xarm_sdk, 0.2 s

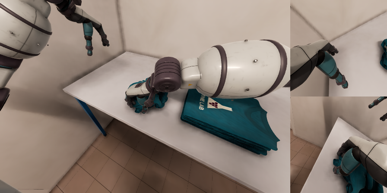R 536 151 35, 0 0 -100, 31 95 0, 52, tips 21 21 153, 30 94 155, 6 94 154. L 711 427 238, 0 0 -100, -100 0 0, 119, tips 22 14 152, 30 -130 154, 6 -130 154. Base. Head 17 46. Camera 256 24 426, 67 21 -72, 30 -96 0
right.set_servo_cartesian([535.8, 150.5, 35.4, -180.0, 0.3, 162.0])
right.set_gripper_position(373)
right.move_thumb(20.8, 21.4, 153.0)
right.move_index(29.5, 94.0, 154.7)
right.move_middle(5.8, 94.3, 154.3)
left.set_servo_cartesian([711.3, 426.9, 238.1, 180.0, 0.0, -90.0])
left.set_gripper_position(850)
left.move_thumb(21.5, 13.7, 151.9)
left.move_index(29.9, -129.7, 153.6)
left.move_middle(5.8, -130.2, 154.5)
base.move(0.0, 0.0, 0.0)
head.move(17.2, 45.8)

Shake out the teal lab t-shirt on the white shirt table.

right.set_servo_cartesian([535.7, 150.5, 31.4, -179.9, 0.2, 162.0])
right.set_gripper_position(375)
right.move_thumb(21.0, 20.9, 152.7)
right.move_index(29.7, 94.2, 154.1)
right.move_middle(5.8, 94.5, 154.4)
